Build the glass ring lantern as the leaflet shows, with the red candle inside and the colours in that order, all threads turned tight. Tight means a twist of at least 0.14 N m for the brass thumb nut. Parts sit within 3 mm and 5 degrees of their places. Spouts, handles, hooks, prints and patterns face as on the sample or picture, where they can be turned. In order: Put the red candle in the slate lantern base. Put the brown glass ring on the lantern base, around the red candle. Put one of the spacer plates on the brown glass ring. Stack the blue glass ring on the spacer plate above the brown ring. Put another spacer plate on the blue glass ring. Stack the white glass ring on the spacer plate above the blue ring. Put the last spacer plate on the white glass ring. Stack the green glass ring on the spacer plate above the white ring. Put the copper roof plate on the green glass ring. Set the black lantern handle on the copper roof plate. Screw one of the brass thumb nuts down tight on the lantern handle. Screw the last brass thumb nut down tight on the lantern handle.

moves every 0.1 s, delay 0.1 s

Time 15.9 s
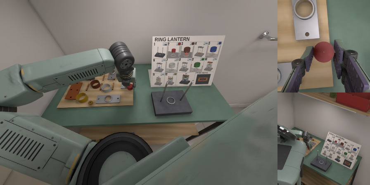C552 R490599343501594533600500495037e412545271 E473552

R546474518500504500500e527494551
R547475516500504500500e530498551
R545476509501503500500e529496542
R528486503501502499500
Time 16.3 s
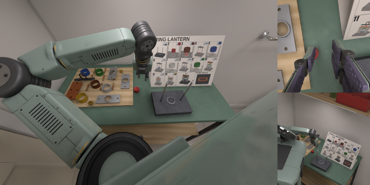C552 R506590350503595532600500490030e423543293 E473552

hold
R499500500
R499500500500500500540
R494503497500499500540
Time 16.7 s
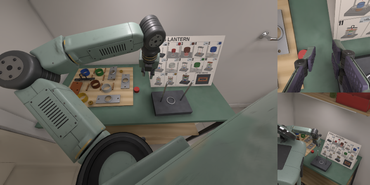C552 R513586351504594533599500489030e428543299 E473552

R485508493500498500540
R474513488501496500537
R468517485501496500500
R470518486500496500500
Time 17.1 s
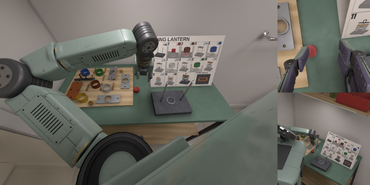C552 R506590347503594534600500493058e423545294 E473552

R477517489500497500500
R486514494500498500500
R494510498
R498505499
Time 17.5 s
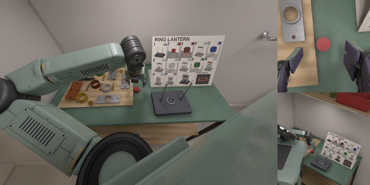C552 R497597343502594535600500496074e415550284 E473552

hold
R500500500
hold
R500501501500500500480
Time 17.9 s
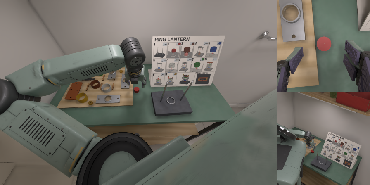C552 R497597343502594534600500496074e415551283 E473552

R500510504
R501522508
R501530509e500516509
R501532507
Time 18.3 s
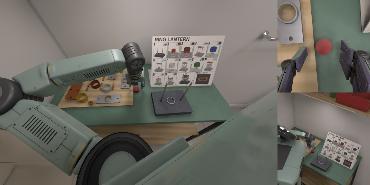C552 R497604345502594534600500496056e415552285 E473552

R500525503
R500515500500500501500
R500506499
hold
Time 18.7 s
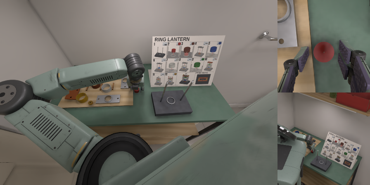C552 R497613346501594534600500496054e415557287 E473552

R500501500
hold
R500500500500500500477
hold
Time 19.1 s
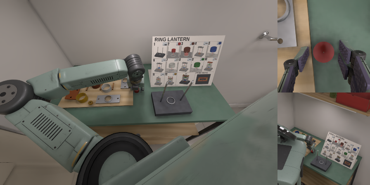C552 R497613346501594534600500496054e415557287 E473552

hold
hold
hold
hold
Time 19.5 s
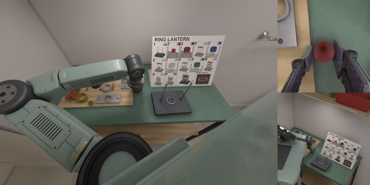C552 R497613346501594534600500496036e415557287 E473552

hold
R500500500500500500493
R500499500500500500504
R502493500
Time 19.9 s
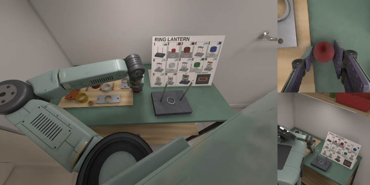C552 R497613346501594534600500496036e415557287 E473552

R504485500
R513475500500501500500
R523468499500502500500
R532466499500503500500
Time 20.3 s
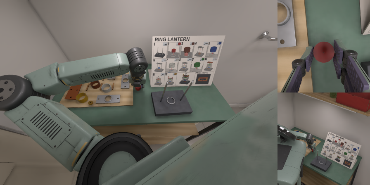C552 R501605346501594534600500495036e417554289 E473552

R538468498500504500500
R541468496500505500500
R541469494500505500500e530485528
R539469490500504500500e530496531
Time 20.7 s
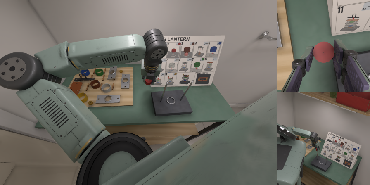C552 R515593345503594534600501490036e427544299 E473552

R538469485500504499500e530493526
R535469479500504499500
R532469475500504500500
R530470471500504500500e528482511
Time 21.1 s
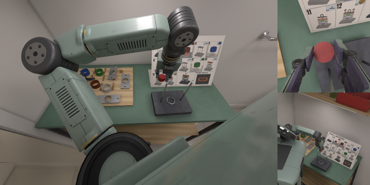C552 R531580339505594534599500484036e439539309 E473552

R528471469500504500500e530492516
R524477472500504500500e527492513
R521483476e523487506
R514492483499502500500
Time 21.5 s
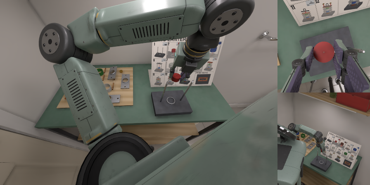C552 R544567326507594534598501478036e451533314 E473552

R507500491
R502503497
hold
hold
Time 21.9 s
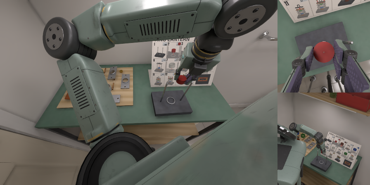C552 R547566322507594533597501477036e456530315 E473552

R500511499
R500524498
R500536499501500500500
R500543500e497518509
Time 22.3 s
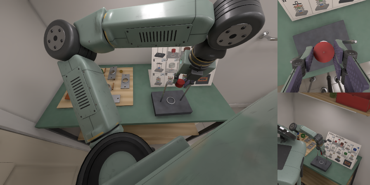C552 R547573322507594533597501477036e455532316 E473552

R500549500e501534519
R500549500e501536519
R500546500e500526513
R500538499e499516507
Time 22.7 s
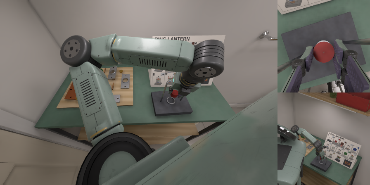C552 R547593322507594534597501477036e455543321 E473552

R500528499
R500518500
R500509500
R500506500
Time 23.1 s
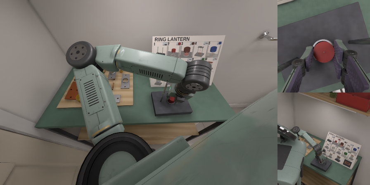C552 R547604322507594534597501477036e455548324 E473552

R500503500
hold
hold
R500500500500500500510
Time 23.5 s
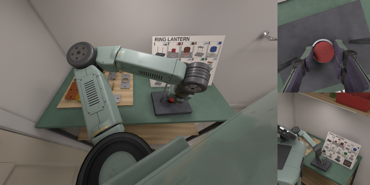C552 R547605322507594534597501477036e455548324 E473552

hold
hold
hold
hold
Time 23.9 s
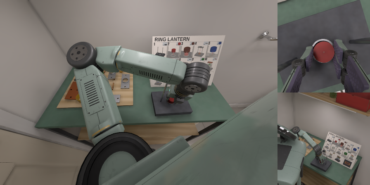C552 R547605322507594534597501477037e455548324 E473552

hold
hold
hold
R500494500
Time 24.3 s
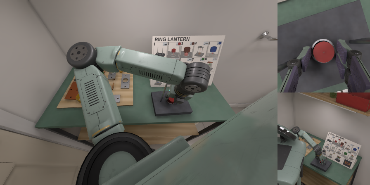C552 R547605322507594534597501477046e455548324 E473552

R500484500
R500470500
R500457500
R500449500e502482493
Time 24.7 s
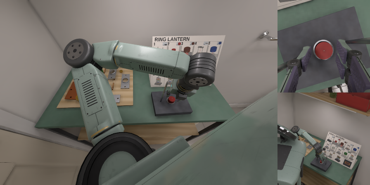C552 R547596322508594534597500477046e455546323 E473552

R499446499500499500500e503481493
R497444498500496500500e504476490
R494445496500492500500e505472487
R484456493501488500500e497476484
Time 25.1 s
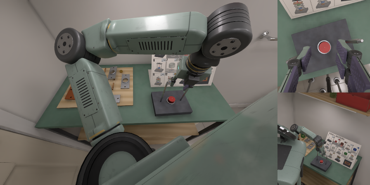C552 R546572321507594534598500481046e455537319 E473552

R470474489501484500500e484485481
R457492492501482500500e471497479
R448503502501482501500e461509479
R445509512500482501500
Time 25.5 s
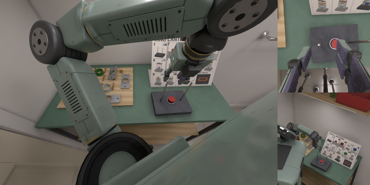C552 R532563318499593536600500503046e449531312 E473552

R446511517500482500500e457512469
R447511519501482501500e458506461
R447510520501482501500e463506461
R448510521501483501500e469501457
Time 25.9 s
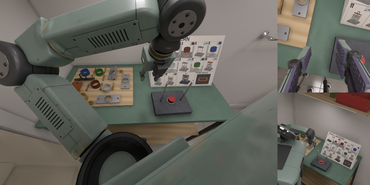C552 R509567325490593535596500529046e431536299 E473552

R447511522501482501500e473502459
R447510521501482501500e477508467
R448510521501482501500e482510473
R449510521501483501500e486499466
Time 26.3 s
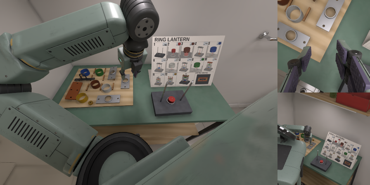C552 R490571333482593533587500549046e419539283 E473552

R449510521501483501500e490496468
R448509520501482501500
R448510521501483501500
R448511522501482501500
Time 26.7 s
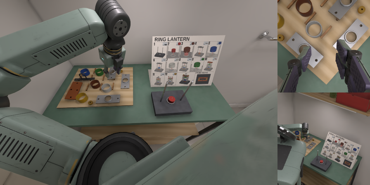C552 R465575342472592526569500572046e415539271 E473552

R450512521501483502500
R450515520501483502500
R452519519502483501500
R458525517502484501500
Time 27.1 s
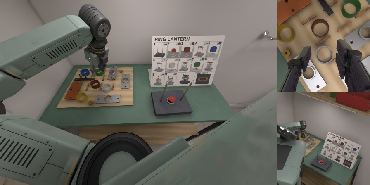C552 R446580350466592520552501586046e413541267 E473552

R470530513501487502500e496514507
R482528509501491501500
R493520504501496501500
R499511501500498501500
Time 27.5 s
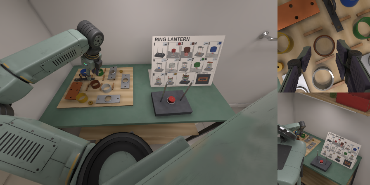C552 R432592355462591514533500594046e411547269 E473552

hold
R501501500500500500500
hold
R500500500
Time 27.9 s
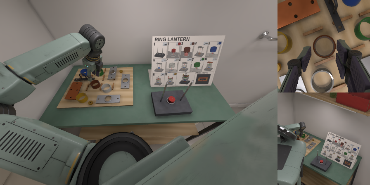C552 R432594355461591513532500595046e411547269 E473552

R498507502500500500526
R494519504
R492528504
R494531503
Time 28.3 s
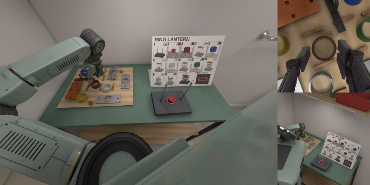C552 R431598356461591513532500595050e410549270 E473552

R497528501
R499519500
R500509500
R500503500
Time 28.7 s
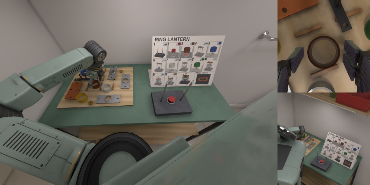C552 R429609357461591513532500595072e409554270 E473552

hold
hold
R500500500500500500480
hold
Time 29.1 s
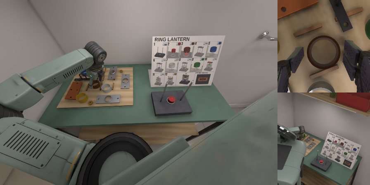C552 R429610357461591513532500595072e409555270 E473552

hold
hold
hold
hold
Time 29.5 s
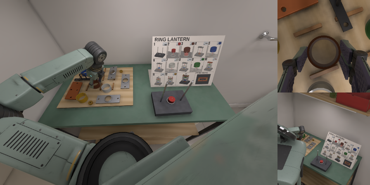C552 R429610357461591513532500595057e409555270 E473552

R500498500
R500489500500501500493
R501478500500502500504
R506464500500505500500
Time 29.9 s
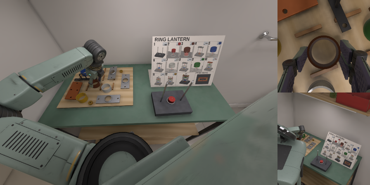C552 R429607357461591514533500594057e409554269 E473552

R513455500500508500500
R525456499500510500500
R536462499500511500500
R545468498500512500500
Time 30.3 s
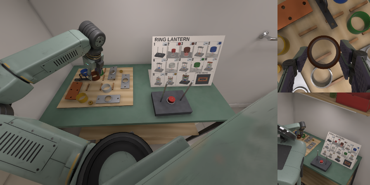C552 R437589356463591519545500589057e411546269 E473552

R549472499500512500500e511487517
R550473498499512500500
R549474498499512500500
R548474498500512500500
